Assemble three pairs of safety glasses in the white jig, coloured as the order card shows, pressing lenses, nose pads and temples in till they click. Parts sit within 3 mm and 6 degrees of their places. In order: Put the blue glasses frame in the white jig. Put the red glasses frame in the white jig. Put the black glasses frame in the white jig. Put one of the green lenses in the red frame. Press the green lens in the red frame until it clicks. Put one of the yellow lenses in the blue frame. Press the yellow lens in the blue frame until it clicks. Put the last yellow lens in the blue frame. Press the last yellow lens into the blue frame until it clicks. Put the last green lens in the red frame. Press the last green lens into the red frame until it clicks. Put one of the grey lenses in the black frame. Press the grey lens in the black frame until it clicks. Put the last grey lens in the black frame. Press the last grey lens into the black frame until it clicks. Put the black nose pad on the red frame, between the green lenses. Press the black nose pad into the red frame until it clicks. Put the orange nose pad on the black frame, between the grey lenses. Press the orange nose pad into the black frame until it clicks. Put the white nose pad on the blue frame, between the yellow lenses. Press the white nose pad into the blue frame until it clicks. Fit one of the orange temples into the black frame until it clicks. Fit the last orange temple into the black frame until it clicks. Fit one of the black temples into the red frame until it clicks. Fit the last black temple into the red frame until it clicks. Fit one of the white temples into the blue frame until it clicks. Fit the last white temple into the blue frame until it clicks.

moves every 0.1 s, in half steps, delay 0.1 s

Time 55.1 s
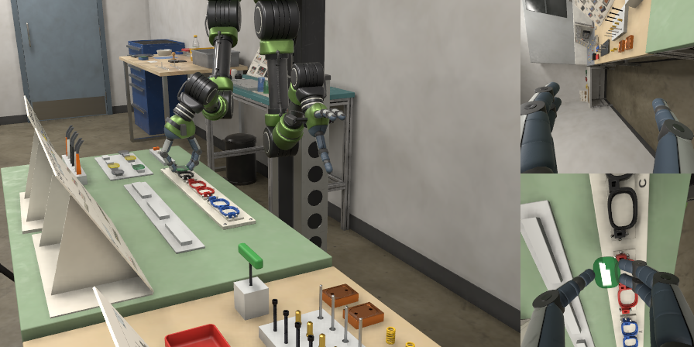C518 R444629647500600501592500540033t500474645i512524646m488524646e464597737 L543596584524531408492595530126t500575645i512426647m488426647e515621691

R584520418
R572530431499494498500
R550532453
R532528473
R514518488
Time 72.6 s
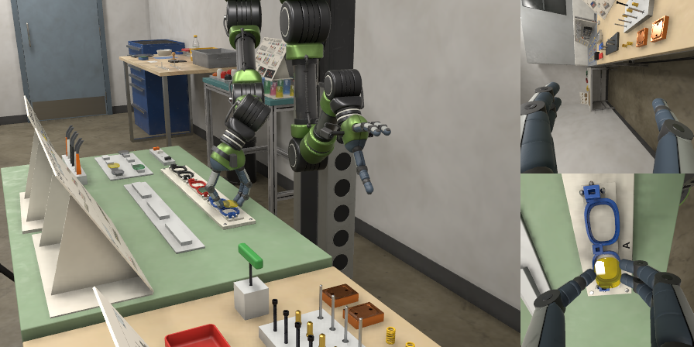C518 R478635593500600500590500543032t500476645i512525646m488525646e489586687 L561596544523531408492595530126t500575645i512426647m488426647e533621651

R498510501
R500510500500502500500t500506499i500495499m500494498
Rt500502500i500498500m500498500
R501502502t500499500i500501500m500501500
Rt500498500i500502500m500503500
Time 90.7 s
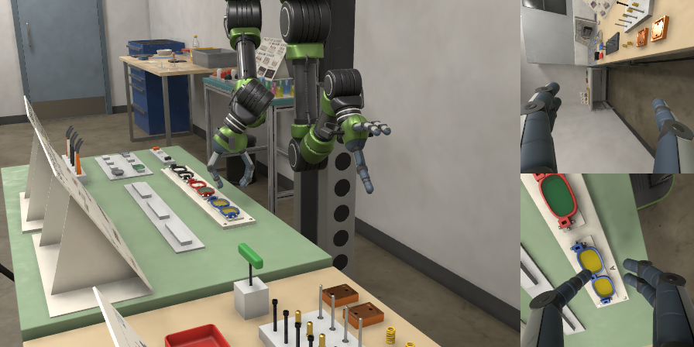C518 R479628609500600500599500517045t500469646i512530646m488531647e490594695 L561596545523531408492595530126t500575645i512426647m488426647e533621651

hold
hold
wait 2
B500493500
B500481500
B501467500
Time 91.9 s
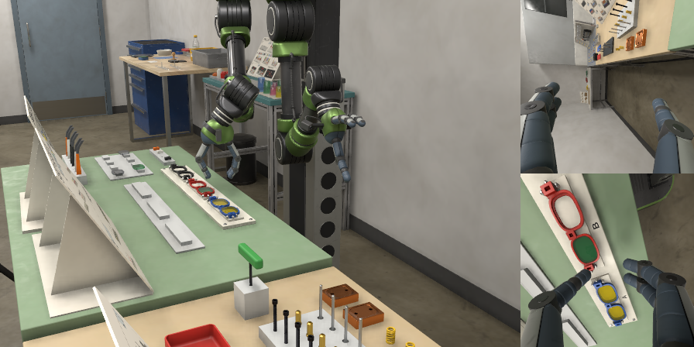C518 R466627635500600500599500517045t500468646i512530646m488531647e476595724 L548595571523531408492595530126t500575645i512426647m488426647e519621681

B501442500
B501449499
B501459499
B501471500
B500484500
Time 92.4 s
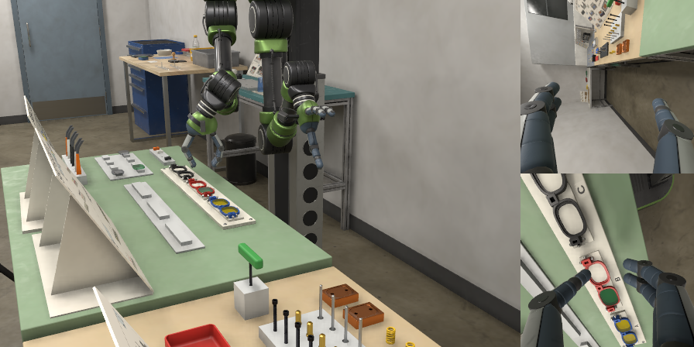C518 R454627660500600500599500516045t500468646i512530646m488531647e466594746 L536595596523531408493595530126t500575645i512426647m488426647e509621703

hold
hold
hold
hold
hold
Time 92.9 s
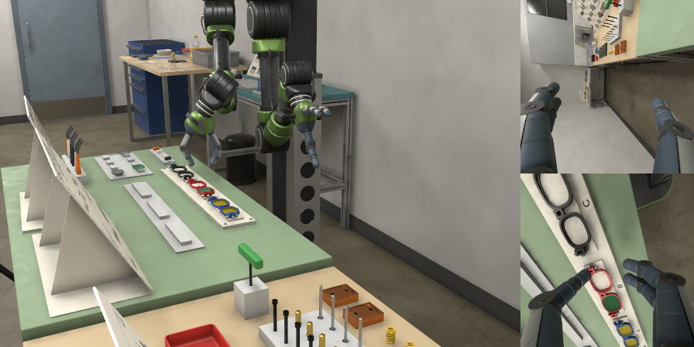C518 R454628661500600500599500516045t500468646i512530646m488531647e465594748 L536596596523531408492595530126t500575645i512426647m488426647e508621704

hold
hold
hold
hold
R491492508500498500500t500498500i500503500m500502500
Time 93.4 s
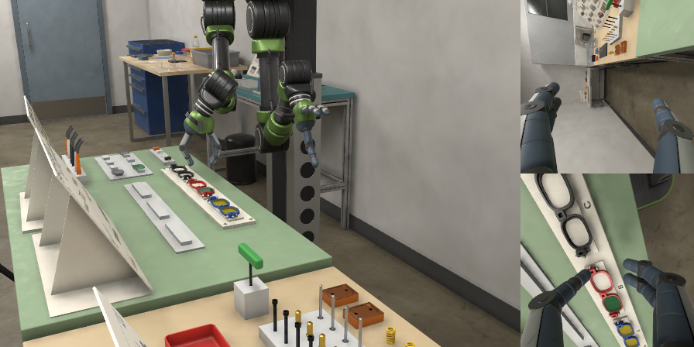C518 R454628662500600500599500516045t500468646i512530646m488531647e465594748 L535596597523531408492595530126t500575645i512426647m488426647e508621704

R478482518500496500500
R453476534500494500500t500498500i500502500m500502500
R432472549500490500500
R412480563500488500500
R399486569500486500500
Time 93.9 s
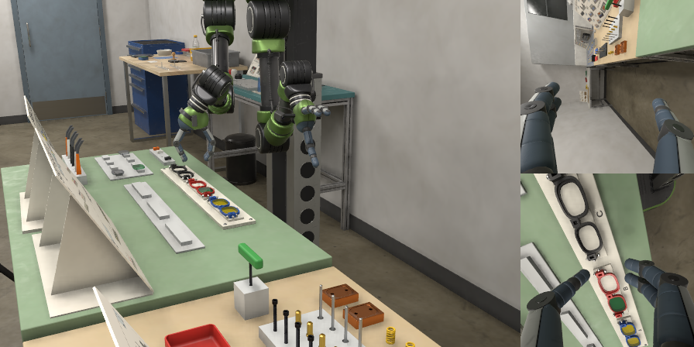C518 R445624667500600500598500521049t500466646i512533646m488532647e461599753 L535596597523531408492595530126t500575645i512426647m488426647e508621704

R393496574500484500500
R390502576500484500500
R390508576501484502500
R390514576499486503500
R392520576499486503500
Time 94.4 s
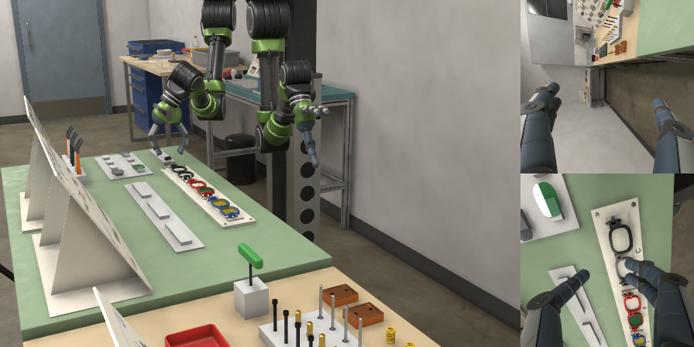C518 R425624680501600500595499530049t500466646i512533646m488533647e453606762 L535596597523531408492595530126t500575645i512426647m488426647e508621704

R396526574500486500500
R402534570500486500500
R413540560500486500500
R432538546499488503500
R455532533
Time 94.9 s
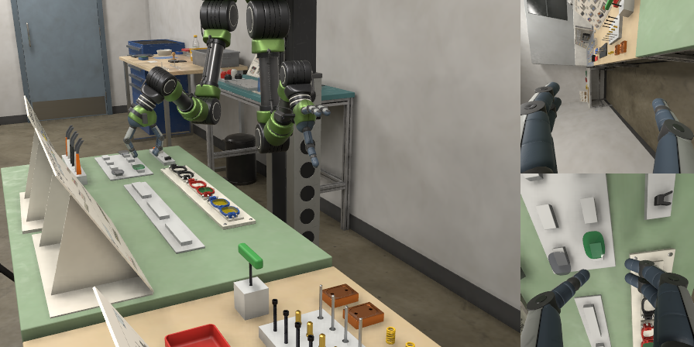C518 R401631696501600500591499541050t500466646i512533646m488533647e446612776 L535596597523531408492595530126t500575645i512426647m488426647e508621704

R476520519
R491508508500498500500
R498502504
hold
hold
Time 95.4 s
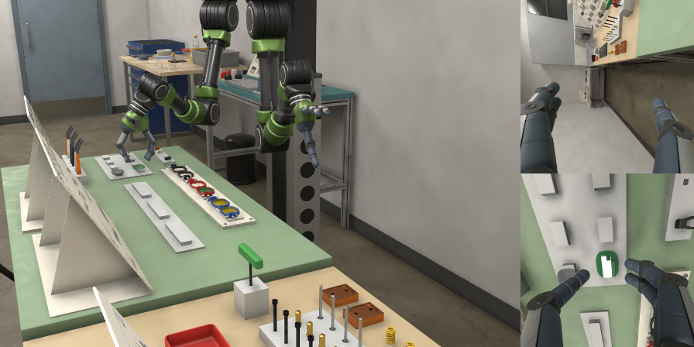C518 R397634698500600500590500544050t500466646i512533646m488533647e445613778 L535596597523531408492595530126t500575645i512426647m488426647e508621704

hold
hold
R502498503
hold
R501498504
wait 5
R502506503
R502514503
R502524503
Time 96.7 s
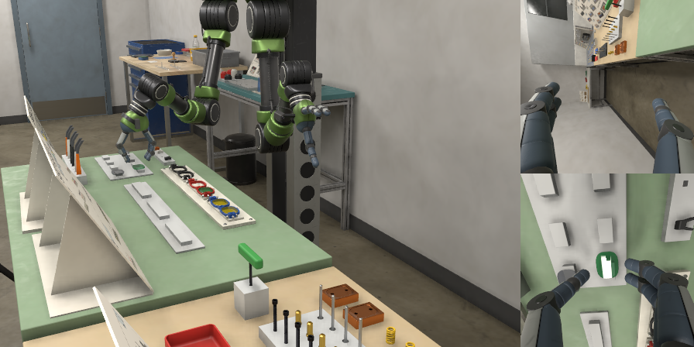C518 R397635699500600500590500544050t500466646i512533646m488533647e445613779 L535596597523531408492595530126t500575645i512426647m488426647e508621704

R501530502
R499528503
R499522503
hold
hold
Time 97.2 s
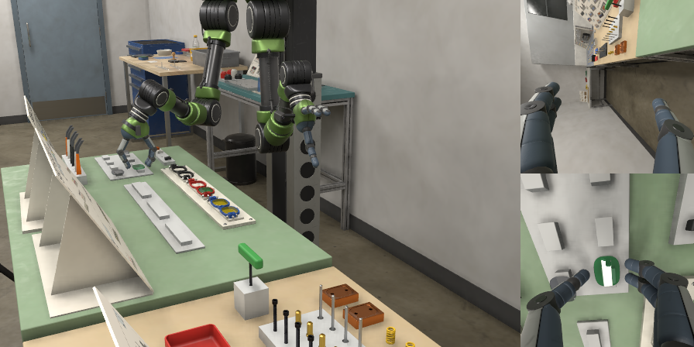C518 R397640699500600500590500544050t500466646i512533646m488533647e446614781 L535596597523531408492595530126t500575645i512426647m488426647e508621704

R501500502
Rt500504500i500496500m500496500
Rt500505500i500495500m500495500
Rt500505500m500495500
Rt500505500i500495500m500495500
Rt500505500i500495500m500495500
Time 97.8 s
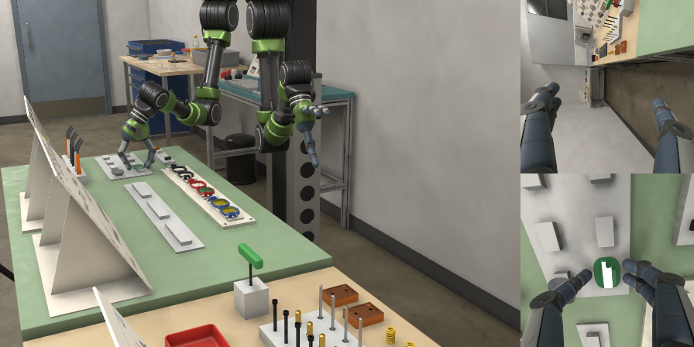C518 R397641699500600500590500544041t500470646i512529646m488529647e446614781 L535596597523531408492595530126t500575645i512426647m488426647e508621704

Rt500505500i500495500m500495500
Rt500502500i500495500m500495500
R501498502500502500500t500502499i500499499m500499499
Rt500506498i500497499m500497499
Rt500510497i500495498m500495498
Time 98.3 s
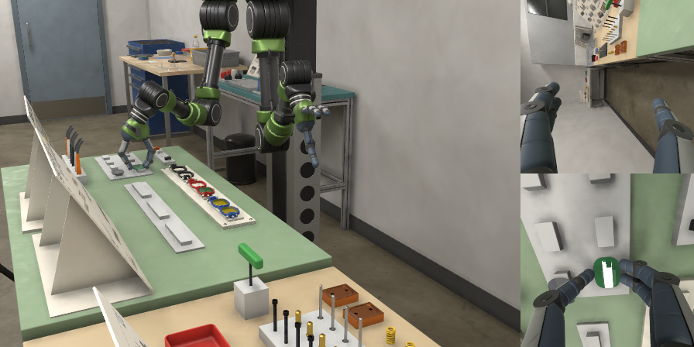C518 R397640699500600500590500543034t500474645i512525646m488525647e446614780 L535596597523531408492595530126t500575645i512426647m488426647e508621704

Rm500493498
Ri500493499
hold
hold
R503490501
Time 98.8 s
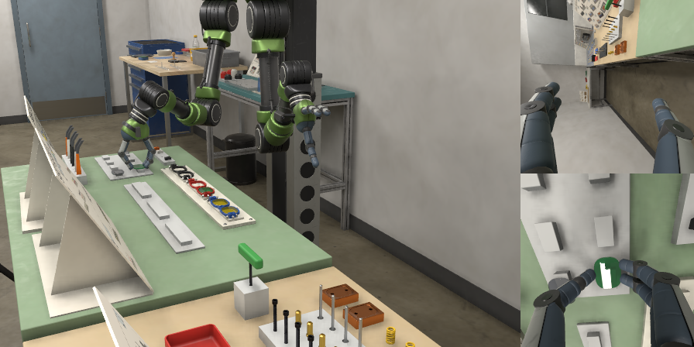C518 R397640699500600500590500543032t500475645i512524647m488525646e446614780 L535596597523531408492595530126t500575645i512426647m488426647e508621704

R508478497
R524462481
R541452464
R565450443
R583456426
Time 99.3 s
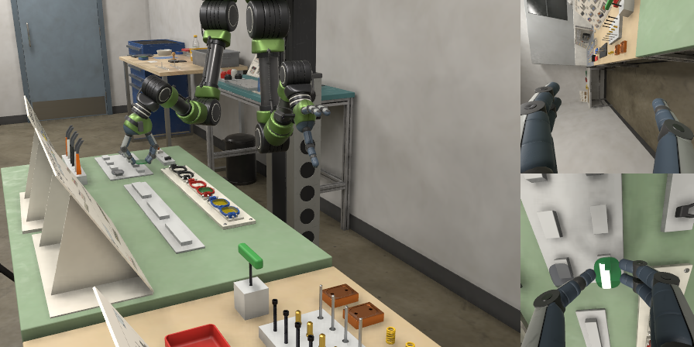C518 R403633693500600500590500543032t500475645i512524647m488525646e446612775 L535596597523531408492595530126t500575645i512426647m488426647e508621704

R595466415
R600474412
R603480410
R602484408
R602490408
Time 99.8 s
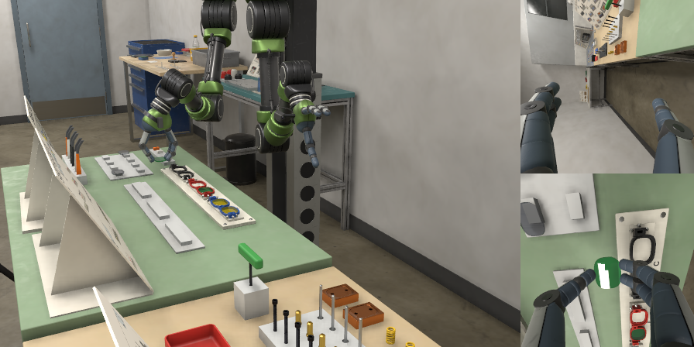C518 R423628674500600501590500543032t500475645i512524647m488525646e452605761 L535596597523531408492595530126t500575645i512426647m488426647e508621704

R602496408
R602502408
R601508411
R591520421
R577532432
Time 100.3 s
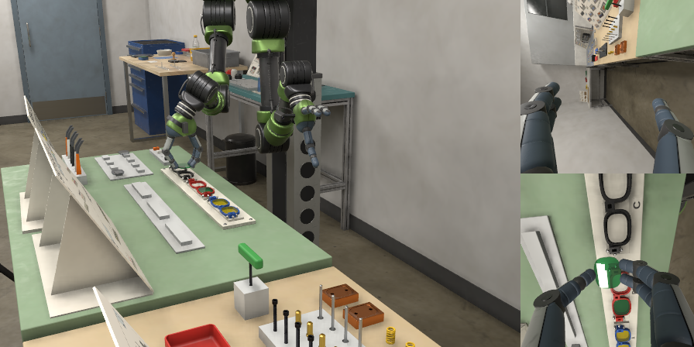C518 R444629655500600501590500543032t500475645i512524647m488525646e461593746 L535596597523531408492595530126t500575645i512426647m488426647e508621704

R555536453
R535532473
R515520490
hold
hold
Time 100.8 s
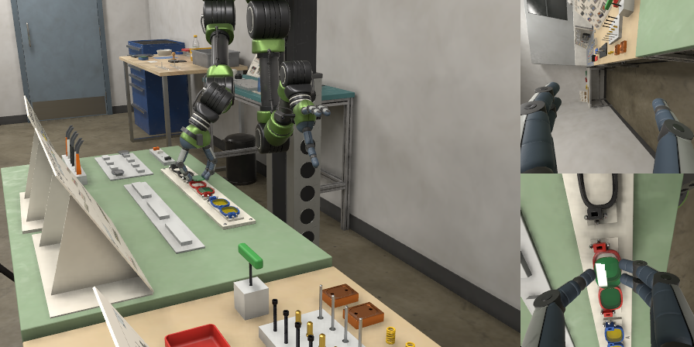C518 R451635648500600501590500543032t500475645i512524647m488525646e464588742 L535596597523531408492595530126t500575645i512426647m488426647e508621704

hold
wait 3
R501502504
R501508504
R501510504503500501500
R499510503t500506499i500495498m500495499
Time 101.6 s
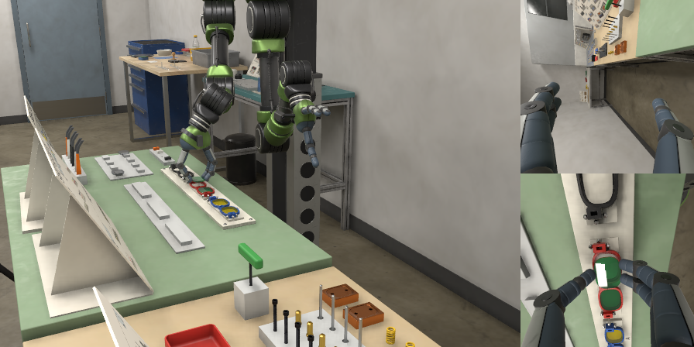C518 R451637648500600501590500543032t500475645i512524647m488525646e464588742 L535596597523531408492595530126t500575645i512426647m488426647e508621704

Rt500502500i500498500m500498500
Rt500499500i500501500m500501500
Rt500498500i500502500m500502500
Rt500497500i500504500m500504500
Rt500496500i500505500m500504500
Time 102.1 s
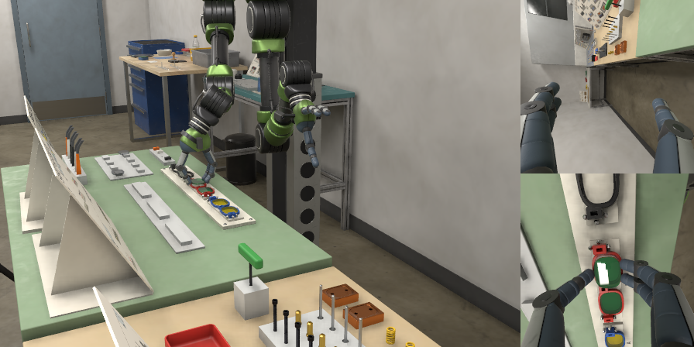C518 R451638648500600502590499543037t500473645i512527647m488527647e464587741 L535596597523531408492595530126t500575645i512426647m488426647e508621704

R502500503t500496500m500504500
Rt500497500
hold
Rt500499500
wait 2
R506494505
R514492510
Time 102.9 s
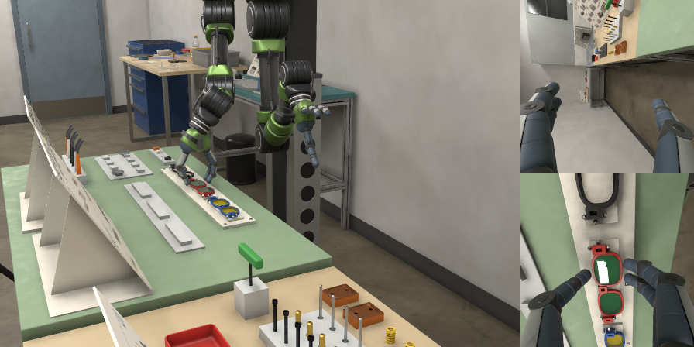C518 R451638648500600502590499543045t500468645i512530647m488531647e464588742 L535596597523531408492595530126t500575645i512426647m488426647e508621704

R530490516497500499500
R541494521
R539502522497500499500
R529512517
R516522509
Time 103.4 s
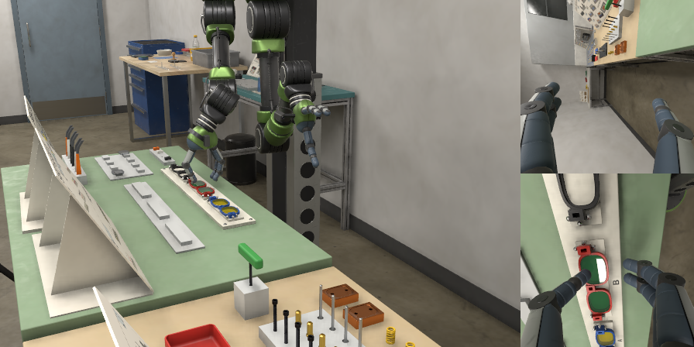C518 R457637651500600500590500543045t500468645i512530647m488531647e466591744 L535596597523531408492595530126t500575645i512426647m488426647e508621704

R508528504500500500500
R505532504
R505534504
Rt500502501
R505532507
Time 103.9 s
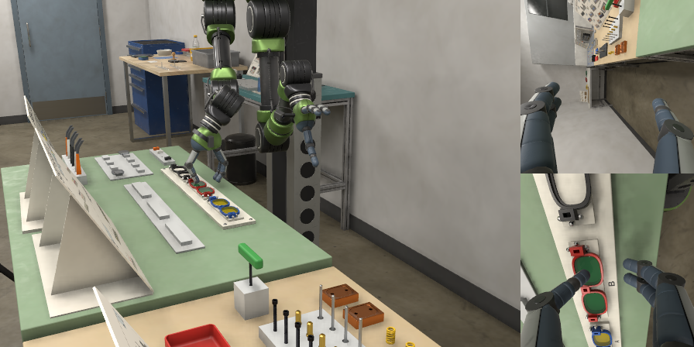C518 R458638651497600498591503542047t500467644i512530647m488531647e468591745 L535595598523531408492595530126t500575645i512426647m488426647e508621704

Rt500502502
hold
hold
R505524507
R503512505t500500502i500503500m500502500
R496492508
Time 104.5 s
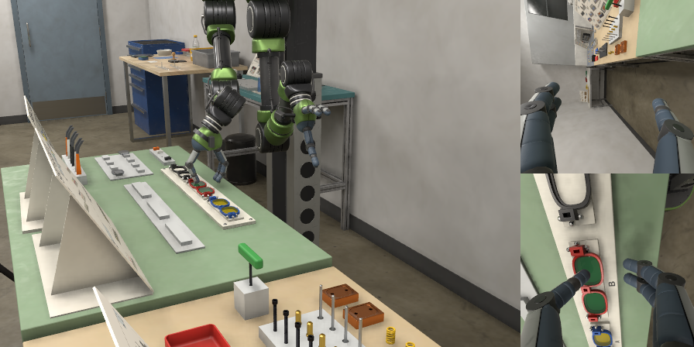C518 R458638651496600498591504542047t500467645i512530647m488531647e468592745 L535596598523531408492595530126t500575645i512426647m488426647e508621704

R483472514504498492500t500501502i500502500
R454456525
R426444537t500500499
R400452549501498497500
R386466557t500499499
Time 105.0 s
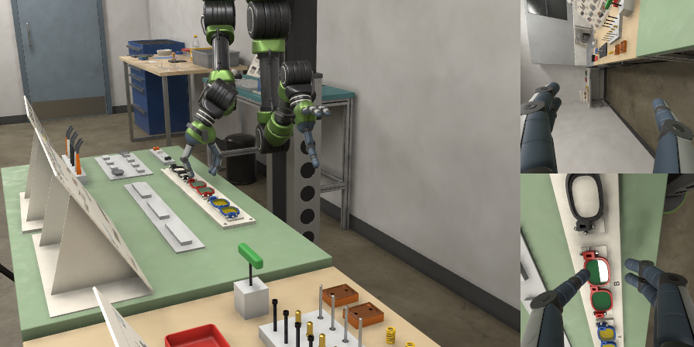C518 R453632654499600500590501543049t500467647i512533647m488532647e464594747 L535596597523531408492595530126t500575645i512426647m488426647e508621704

R379478557
R374486557
R375492559500498500500
R374494560
R374498560
